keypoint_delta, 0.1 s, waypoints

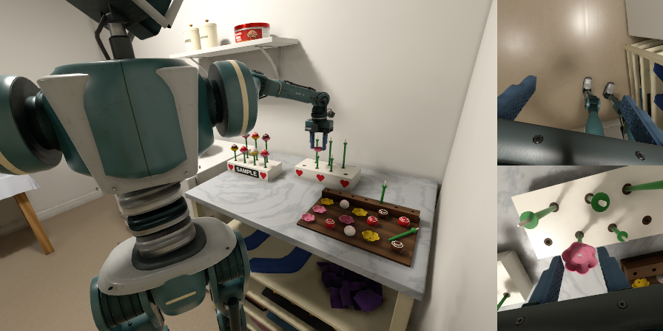R 290 341 995, 0 100 0, 76 0 -64, 45. L -699 239 779, 0 100 0, 92 0 38, 110. Base. Camera 508, -3 38 92, 100 8 0

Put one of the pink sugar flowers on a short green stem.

R500512500503501496495501501 L500500500 B500500500
